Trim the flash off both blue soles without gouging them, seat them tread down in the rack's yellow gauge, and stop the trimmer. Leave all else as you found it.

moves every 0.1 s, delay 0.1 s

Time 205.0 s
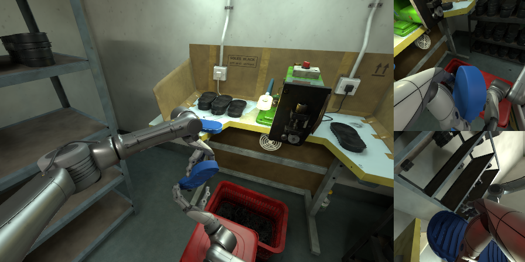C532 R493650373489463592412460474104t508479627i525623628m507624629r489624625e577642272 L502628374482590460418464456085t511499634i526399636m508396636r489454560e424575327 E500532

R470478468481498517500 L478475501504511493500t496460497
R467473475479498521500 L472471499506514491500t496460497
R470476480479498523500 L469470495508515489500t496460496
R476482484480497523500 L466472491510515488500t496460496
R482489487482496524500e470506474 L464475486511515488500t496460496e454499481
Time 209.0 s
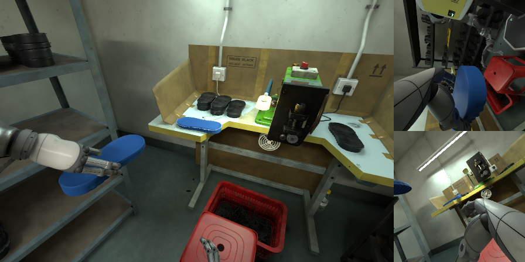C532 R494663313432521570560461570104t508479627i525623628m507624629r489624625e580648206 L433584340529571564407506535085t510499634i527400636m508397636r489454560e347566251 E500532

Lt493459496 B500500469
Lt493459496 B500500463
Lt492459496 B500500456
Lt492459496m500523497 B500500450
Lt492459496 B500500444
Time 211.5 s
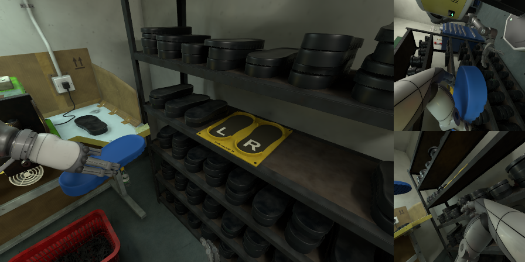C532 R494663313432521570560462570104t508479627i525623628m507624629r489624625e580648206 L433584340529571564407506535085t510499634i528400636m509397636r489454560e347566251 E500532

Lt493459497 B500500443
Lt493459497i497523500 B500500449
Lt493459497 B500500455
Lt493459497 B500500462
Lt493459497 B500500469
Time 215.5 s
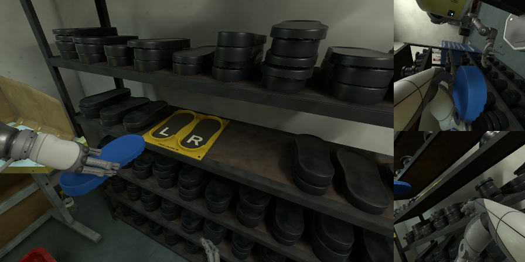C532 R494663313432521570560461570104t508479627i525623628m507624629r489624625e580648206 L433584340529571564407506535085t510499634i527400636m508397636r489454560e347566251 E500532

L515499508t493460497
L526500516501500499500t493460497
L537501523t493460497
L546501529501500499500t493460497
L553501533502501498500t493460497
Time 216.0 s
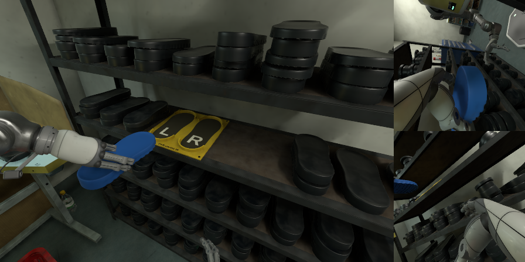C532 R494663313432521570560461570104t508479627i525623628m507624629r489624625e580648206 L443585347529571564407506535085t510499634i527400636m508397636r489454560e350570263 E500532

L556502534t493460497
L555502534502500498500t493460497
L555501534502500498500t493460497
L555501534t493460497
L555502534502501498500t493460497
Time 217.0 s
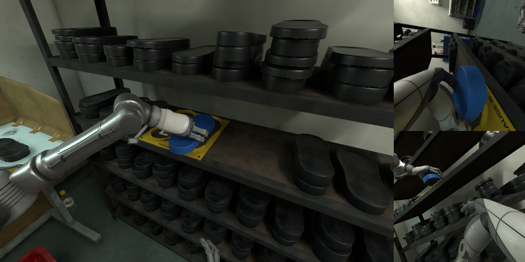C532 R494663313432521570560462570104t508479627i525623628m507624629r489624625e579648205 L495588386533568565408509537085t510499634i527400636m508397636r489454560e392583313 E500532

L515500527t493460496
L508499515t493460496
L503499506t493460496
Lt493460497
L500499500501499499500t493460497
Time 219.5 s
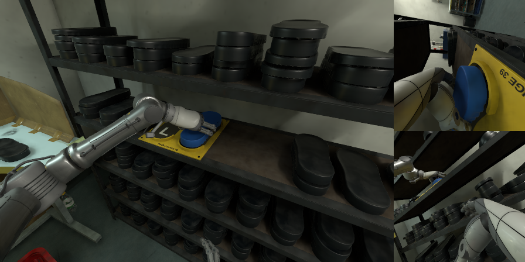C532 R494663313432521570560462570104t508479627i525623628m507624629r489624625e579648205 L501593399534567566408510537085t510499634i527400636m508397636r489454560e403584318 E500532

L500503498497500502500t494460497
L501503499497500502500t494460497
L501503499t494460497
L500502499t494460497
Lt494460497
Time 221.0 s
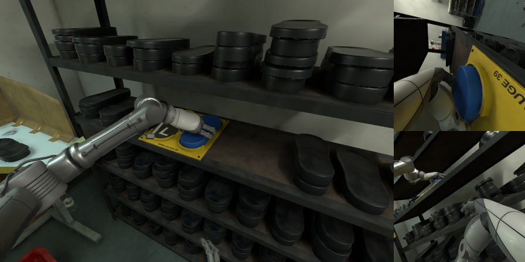C532 R494663313432521570560462570104t508479627i525623628m507624629r489624625e579648205 L501595398532570563408509537085t510499634i527400636m508397636r489454560e404584319 E500532

Lt494460497
Lt495466498i498520500m499520498
Lt497486501i499508501m500508500
Lt500501500i500499500m500500501
Lm500499500
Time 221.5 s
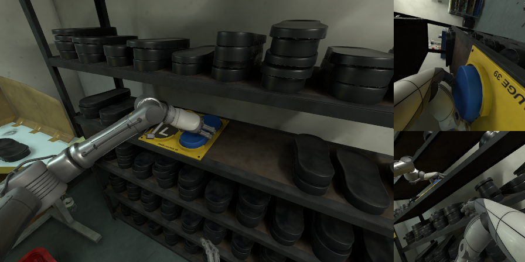C532 R494663313432521570560462570104t508479627i525623628m507624629r489624625e579648205 L501595398532570563408509537086t510500634i527400636m508397636r489454560e404584319 E500532

hold
Lt500500501i500499500m500500499
Lt500501500i500498500m500498500
Lt499506500i499495500m499494500r500501502
Lt499509498i499494500m499492499r500501506
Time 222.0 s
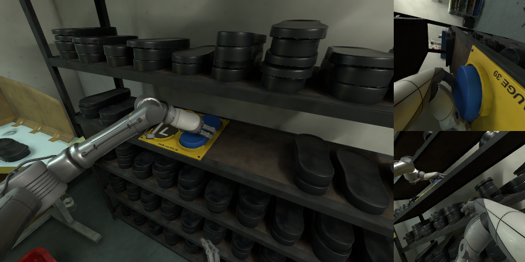C532 R494663313432521570560462570104t508479627i525623628m507624629r489624625e579648205 L501595398532570563408509537091t510503634i527397636m509394636r489454560e404584319 E500532

Lt499509498i499495500m499495499r500503507
Lt499504498i499495499r500502507
Lt500500501r500501505
Lt500498501r500500504
hold
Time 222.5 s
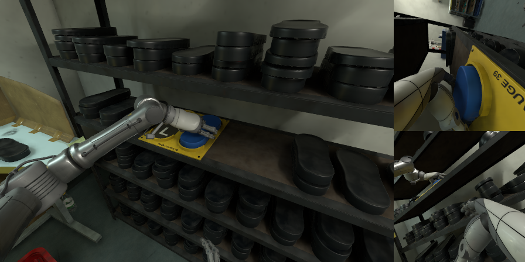C532 R494663313432521570560462570104t508479627i525623628m507624629r489624625e579648205 L501595398532570563408509537104t509512632i526388635m507387635r489457569e403584319 E500532

hold
hold
hold
hold
hold
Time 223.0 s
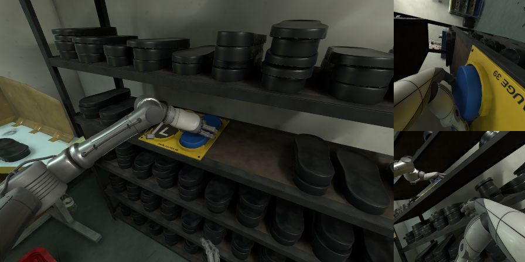C532 R494663313432521570560462570104t508479627i525623628m507624629r489624625e579648205 L501595398532570563408509537104t509511633i526388635m507387635r489457571e404584319 E500532

L500496497t500499500
L498491494
L494483488
L488477481
L478480471
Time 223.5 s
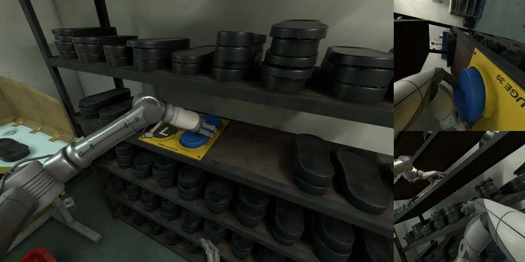C532 R494663313432521570560462570104t508479627i525623628m507624629r489624625e579648205 L500592396532570564408509537104t509510633i526388635m507387635r489457571e401583318 E500532

L469487463
L463493457
L460495455499500500500
L460497455
L461497456
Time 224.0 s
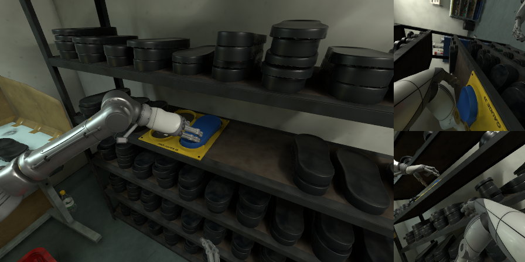C532 R494663313431521570560462570104t508479627i525623628m507624629r489624625e579648205 L484586378532570564407509537104t509510633i526388635m507387635r489457571e383582306 E500532

L466497461
L471497467
L479498476
L487499484
L495499492
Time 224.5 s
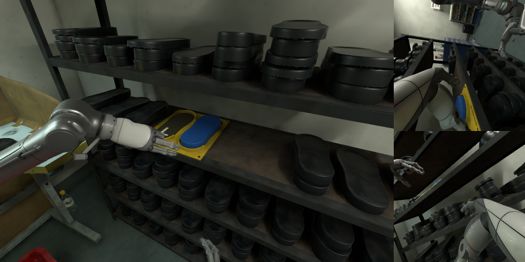C532 R494663313432521570560461570104t508479627i525623628m507624629r489624625e580648206 L468584360532570564407509536104t509510633i526388635m507387635r489457571e365579289 E500532

L499499497
hold
hold
hold
hold
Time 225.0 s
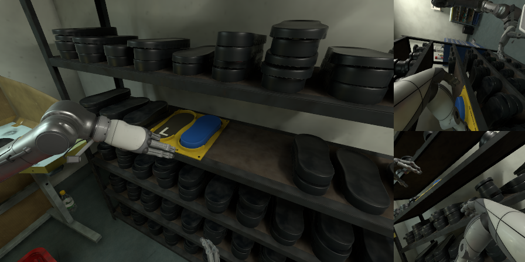C532 R494663313432521570560462570104t508479627i525623628m507624629r489624625e579648205 L466584358532570563407509537104t509510633i526388635m507387635r489457571e364579287 E500532

hold
hold
hold
hold
hold
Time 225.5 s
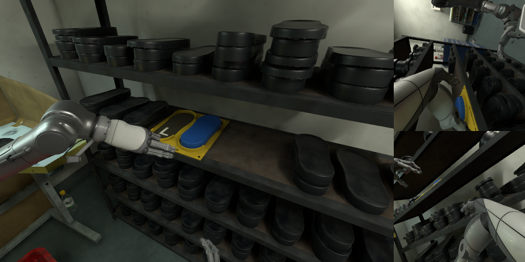C532 R494663313432521570560461570104t508479627i525623628m507624629r489624625e579648205 L466584358532571563407509537104t509510633i526388635m507387635r489457571e364579287 E500532

hold
hold
hold
hold
hold
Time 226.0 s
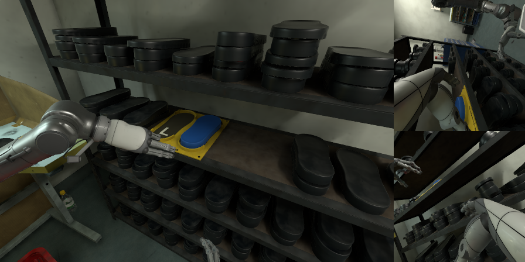C532 R494663313432521570560461570104t508479627i525623628m507624629r489624625e579648205 L466584358532571563407509537104t509510633i526388635m507387635r489457571e364579287 E500532

hold
hold
hold
B500500503
B500500510
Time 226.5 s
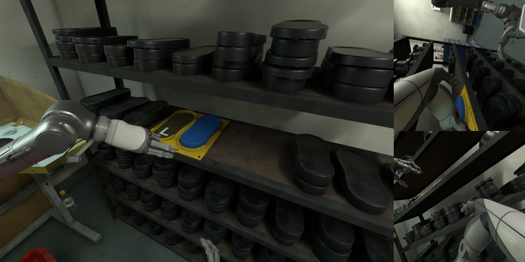C532 R494663313432521570560461570104t508479627i525623628m507624629r489624625e579648205 L466584358532571563407509537104t509510633i526388635m507387635r489457571e364579287 E500532

B500500521
B500500532
B500500543
B500500552
B500500560
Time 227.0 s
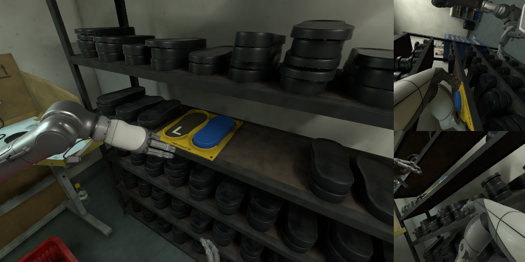C532 R494663313432521570560462570104t508479627i525623628m507624629r489624625e579648205 L466584358532571563407509537104t509510633i526388635m507387635r489457571e364579287 E500532

B500500567
B500500574
B500500579
B500500582
B500500583
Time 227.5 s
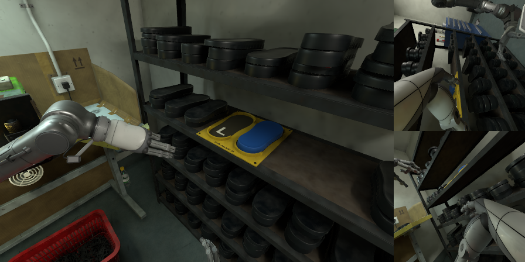C532 R494663313432521570560461570104t508479627i525623628m507624629r489624625e579648205 L466584358532571563407509537104t509510633i526388635m507387635r489457571e364579287 E500532

B500500583
B500500582
B500500580
B500500576
B500500571
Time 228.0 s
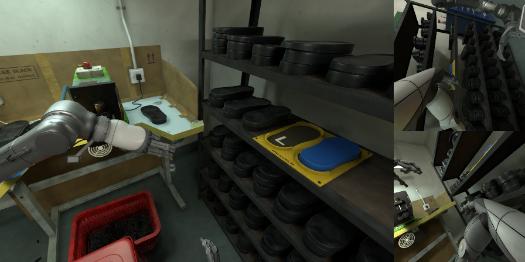C532 R494663313432521570560461570104t508479627i525623628m507624629r489624625e579648205 L466584358532570563407510537104t509510633i526388635m507387635r489457571e364579287 E500532

B500500564
B500500555
L501499499 B500500546
B500500537
B500500527
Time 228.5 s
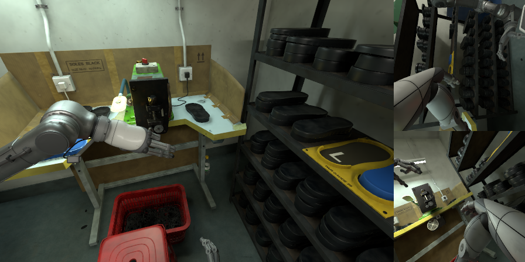C532 R494663313432521570560461570104t508479627i525623628m507624629r489624625e579648205 L466584358532570563407510537104t509510633i526388635m507387635r489457571e364579287 E500532

B500500516
hold
hold
hold
hold
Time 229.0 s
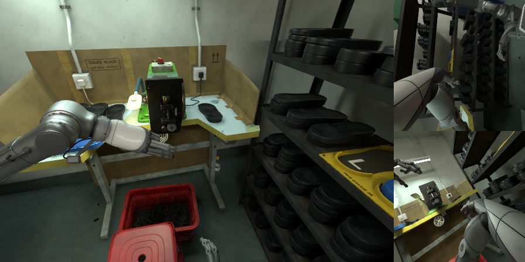C532 R494663313432521570560462570104t508479627i525623628m507624629r489624625e579648205 L466584358532570563407509537104t509510633i526388635m507387635r489457571e364579287 E500532

hold
hold
L496500502500497500500
L489500505500493500500
L478501511499487500500
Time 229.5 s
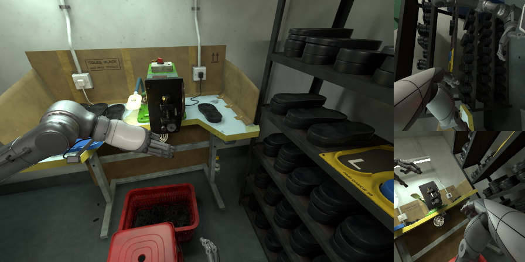C532 R494663313432521570560462570104t508479627i525623628m507624629r489624625e579648205 L465585358531571563407510535104t509510633i526388635m507387635r489457571e363579286 E500532

L469502517499481500500
L459504523499475499500
L453505527499471499500
L450506529498469500500
L449505530498468500500e501514494
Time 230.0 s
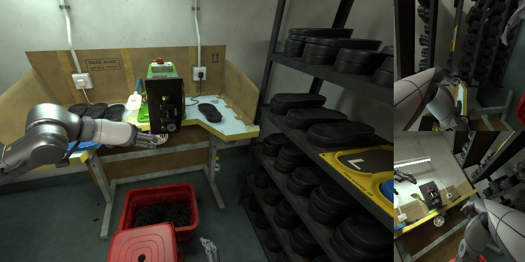C532 R494663313432521570560461570104t508479627i525623628m507624629r489624625e579648206 L447587368508572569401511500104t509510633i526388635m507387635r489457571e359579278 E500532

L449505530499468500500
L449505530499468500500
L449505530499469500500
L449505531499469500500
L449505531499468500500
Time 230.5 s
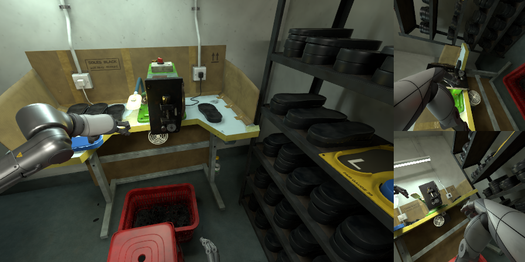C532 R494663313432521570560461570104t508479627i525623628m507624629r489624625e579648205 L419590384473575560416512448104t509510633i526388635m507387635r489457571e360585278 E500532

L449505532498468500500
L449504532498468501500
L449504532498469501500
L448504532499469501500
L448505532499469500500
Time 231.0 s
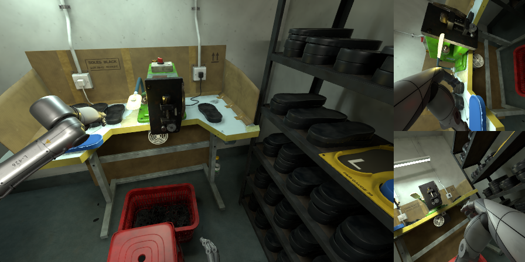C532 R494663313432521570560462570104t508479627i525623628m507624629r489624625e579648205 L390593399447578534456509411104t509510633i526388635m507387635r489457571e368588289 E500532

L449505532499469500500
L450504531499470501500
L454504528499473501500
L460505525499477501500
L472513517500484501500
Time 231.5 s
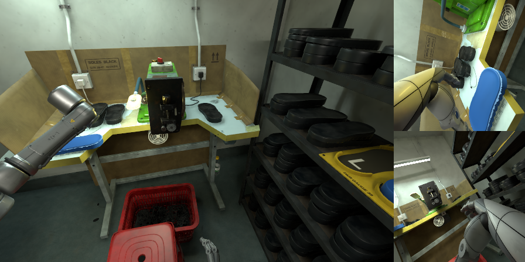C532 R494663313432521570560462570104t508479627i525623628m507624629r489624625e579648205 L363597414439579500508506400104t509510633i526388635m507387635r489457571e383583306 E500532

L485522509500490501500
L494523503
L499517501
L501509499
hold
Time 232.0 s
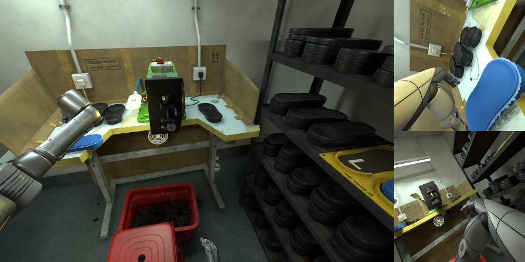C532 R494663313432521570560461570104t508479627i525623628m507624629r489624625e579648205 L354606418440579488525505403104t509510633i526388635m507387635r489457571e393581313 E500532

hold
hold
hold
hold
hold
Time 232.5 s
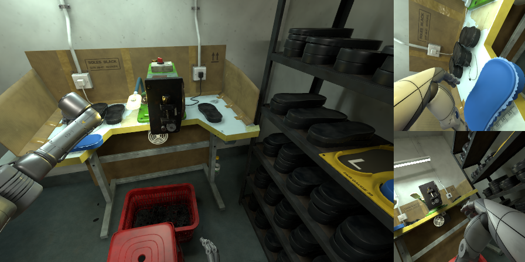C532 R494663313432521570560461570104t508479627i525623628m507624629r489624625e579648205 L354607418439579489524505403104t509510633i526388635m507387635r489457571e392582313 E500532

hold
hold
hold
hold
L500501499
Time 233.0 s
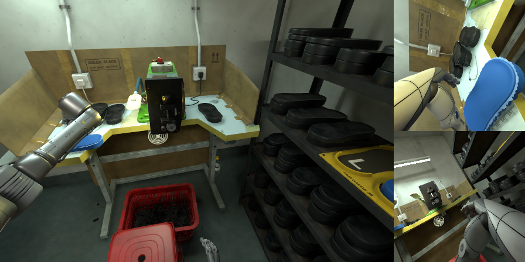C532 R494663313432521570560461570104t508479627i525623628m507624629r489624625e579648205 L354607418439579489524505403104t509510633i526388635m507387635r489457571e392582313 E500532

L500504499
L499510498
L498514498
L497518498
L498518498
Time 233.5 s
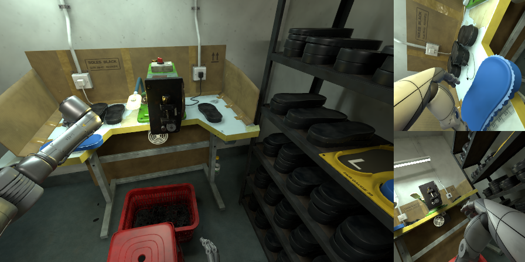C532 R494663313432521570560461570104t508479627i525623628m507624629r489624625e579648205 L354611418440579489524505403104t509510633i526388635m507387635r489457571e393584313 E500532

L498516497
L498513498
L498512498
L499511499
L500510499
